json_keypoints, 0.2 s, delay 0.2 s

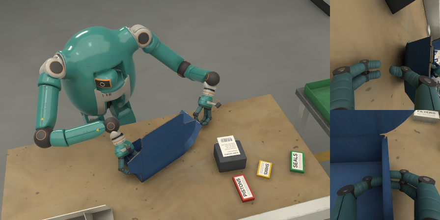R 564 -135 875, 67 4 -74, 9 -100 3, 7, tips 0 -11 129, 12 13 130, -12 13 131. L 512 264 887, 36 -61 -70, 6 -74 67, 16, tips 0 17 129, 12 -16 131, -12 -16 130. Base. Camera 1487 -505 2180, -62 37 -69, 55 83 -5
{"right": {"points": [484.2, -139.0, 963.9, 563.1, -121.1, 874.3, 565.6, -148.3, 875.1], "thumb": [0.0, -11.4, 129.1], "index": [11.5, 13.3, 130.4], "middle": [-11.5, 12.7, 130.6]}, "left": {"points": [468.6, 337.5, 971.1, 513.0, 251.0, 898.6, 510.8, 277.3, 874.6], "thumb": [0.0, 17.0, 129.5], "index": [11.5, -16.0, 130.8], "middle": [-11.5, -15.6, 130.1]}, "base": [0.0, 0.0, 0.000]}

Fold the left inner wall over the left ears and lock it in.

{"right": {"points": [486.1, -137.9, 951.9, 566.0, -122.9, 863.0, 568.0, -142.8, 863.7], "thumb": [0.0, 0.0, 121.9], "index": [11.5, 3.2, 125.3], "middle": [-11.5, 2.6, 124.6]}, "left": {"points": [469.4, 311.3, 969.9, 514.7, 220.0, 902.4, 511.3, 253.6, 870.6], "thumb": [0.0, 23.1, 129.5], "index": [11.5, -22.1, 130.8], "middle": [-11.5, -21.7, 130.3]}}
